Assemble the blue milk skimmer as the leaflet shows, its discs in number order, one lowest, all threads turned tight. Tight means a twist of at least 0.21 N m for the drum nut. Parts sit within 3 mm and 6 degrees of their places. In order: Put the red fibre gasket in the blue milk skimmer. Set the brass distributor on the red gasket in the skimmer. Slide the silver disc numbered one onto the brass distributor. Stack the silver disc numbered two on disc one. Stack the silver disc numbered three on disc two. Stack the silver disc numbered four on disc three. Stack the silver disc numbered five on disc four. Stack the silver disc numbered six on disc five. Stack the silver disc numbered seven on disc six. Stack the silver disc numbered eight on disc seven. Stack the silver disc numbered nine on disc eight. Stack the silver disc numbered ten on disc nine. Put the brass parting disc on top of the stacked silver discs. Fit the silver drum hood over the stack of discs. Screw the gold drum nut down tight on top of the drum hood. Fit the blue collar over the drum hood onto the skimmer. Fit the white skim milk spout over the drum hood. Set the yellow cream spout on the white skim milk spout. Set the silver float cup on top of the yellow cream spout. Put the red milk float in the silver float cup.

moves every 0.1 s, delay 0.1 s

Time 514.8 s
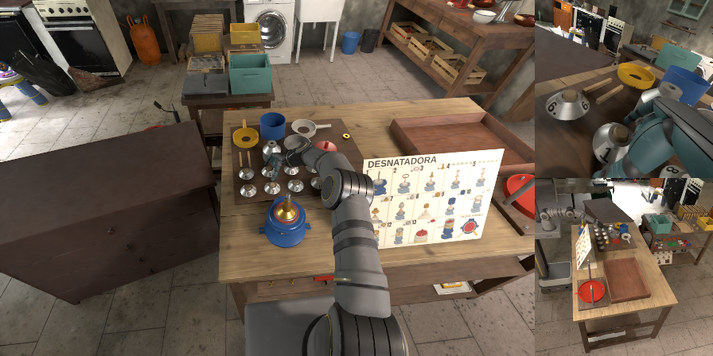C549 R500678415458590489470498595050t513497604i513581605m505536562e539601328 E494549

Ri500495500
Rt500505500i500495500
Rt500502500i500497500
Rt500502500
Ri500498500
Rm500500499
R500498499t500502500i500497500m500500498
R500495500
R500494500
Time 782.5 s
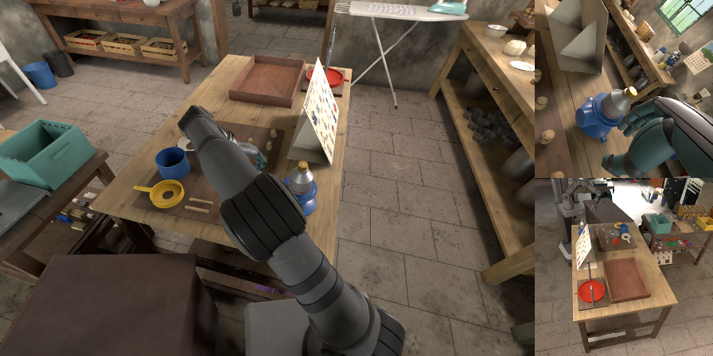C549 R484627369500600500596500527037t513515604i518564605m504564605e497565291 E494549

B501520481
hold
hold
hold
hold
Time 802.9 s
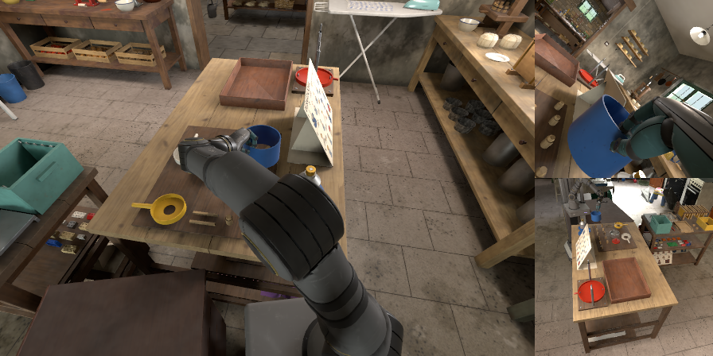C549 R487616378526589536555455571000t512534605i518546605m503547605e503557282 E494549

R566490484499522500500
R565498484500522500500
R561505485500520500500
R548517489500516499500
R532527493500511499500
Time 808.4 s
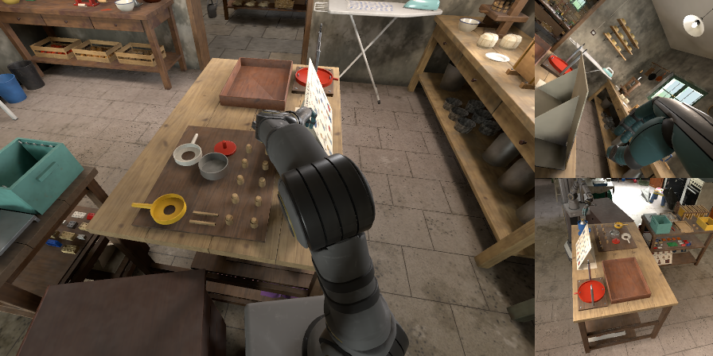C549 R527611399530588536555453569016t513525605i518554605m504553605e513555290 E494549

R513481535501487500500
R508488522
hold
hold
hold
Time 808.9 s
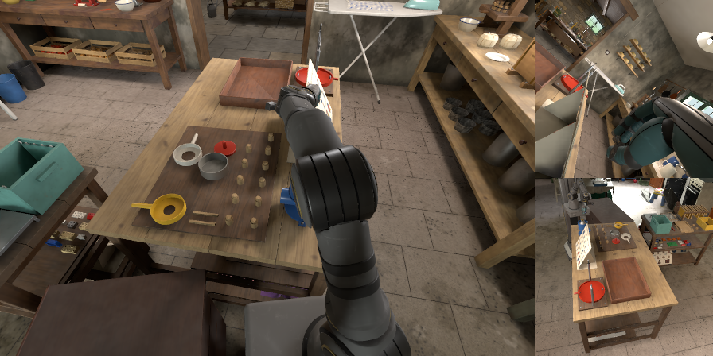C549 R531604412524588541543452577016t513525605i518554605m504553605e517557295 E494549

hold
B500498502
B499492508
B499484517
B499474527
B498465536
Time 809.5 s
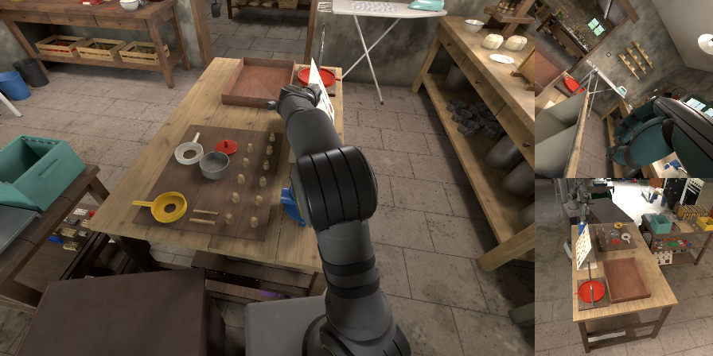C549 R531604412524588542542452577016t513525605i518554605m504553605e517557295 E494549

B498457545
B498450552
B498443559
B498437566
B499433571
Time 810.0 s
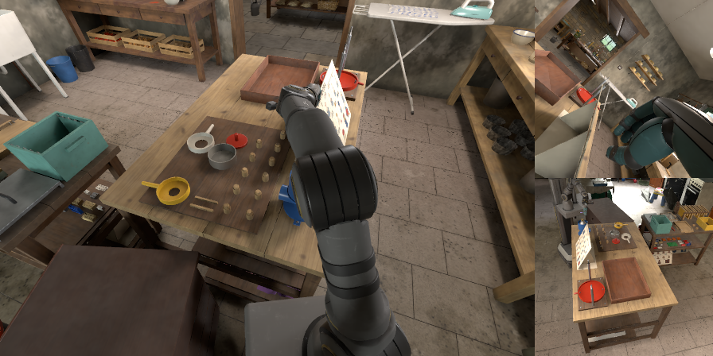C549 R531604412524588541543452577016t513525605i518554605m504553605e517557295 E494549

B499429575
B499426577
B499424579
B500424579
B499426578
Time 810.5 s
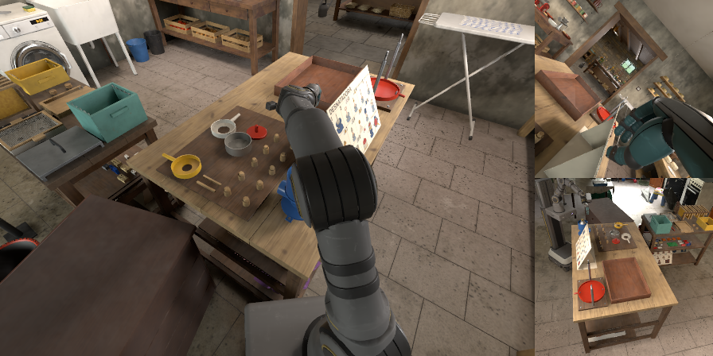C549 R531604412524588542543452577016t513525605i518554605m504553605e517557296 E494549

B499428576
B499431573
B499434568
B498440563
B498446556
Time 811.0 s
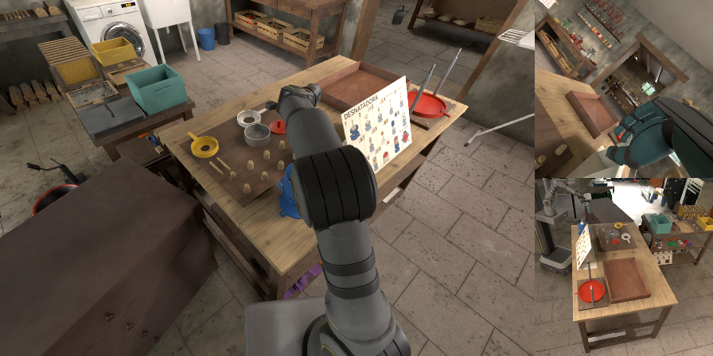C549 R531604412524588542543452577016t513525605i518554605m504553605e516557295 E494549

B499454549
B499462540
B498470532
B498478523
B499488513
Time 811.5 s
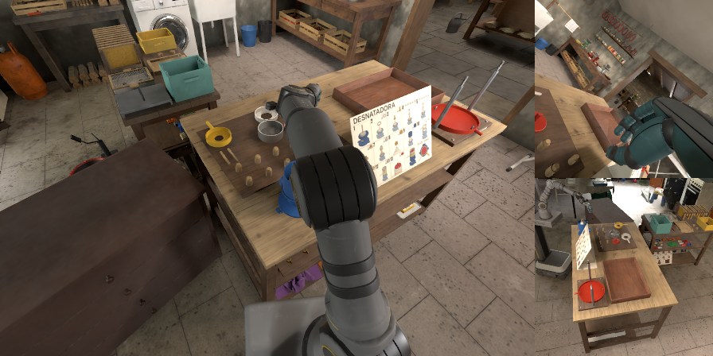C549 R531604412524588541543452577016t513525605i518554605m504553605e516557295 E494549

B500495505
B500495502
B499490503
B498484506
B498478509
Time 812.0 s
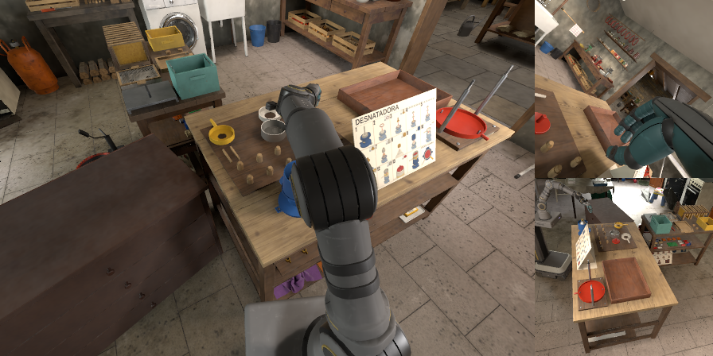C549 R531604412524588541542452577016t513525605i518554605m504553605e517557295 E494549

B497472511
B497466513
B496460516
B496455518
B496450520
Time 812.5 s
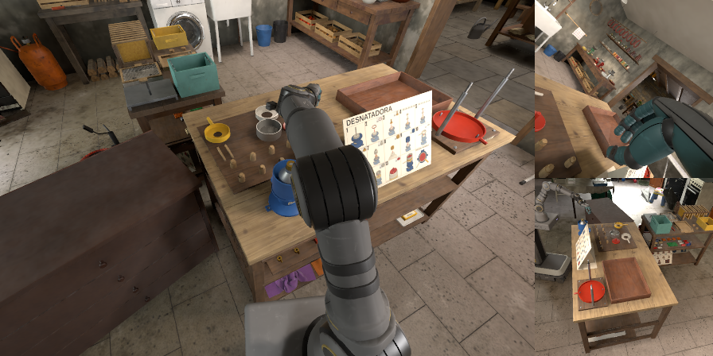C549 R531604412524588542543452577016t513525605i518554605m504553605e517557295 E494549

B496445522
B495441523
B495437525
B495434526
B495430528
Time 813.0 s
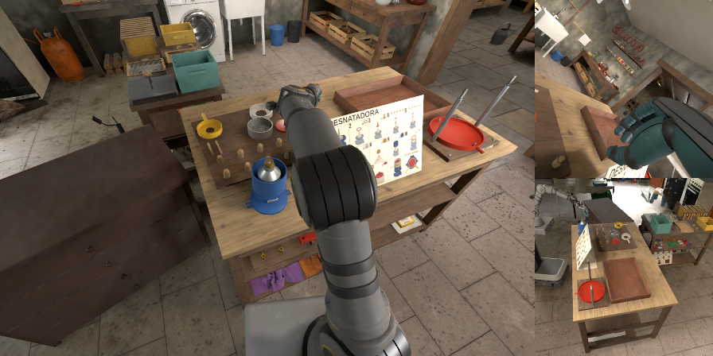C549 R531604412524588542543452577016t513525605i518554605m504553605e517557295 E494549

B494428529
B494425530
B494424530
B494422531
B494421531
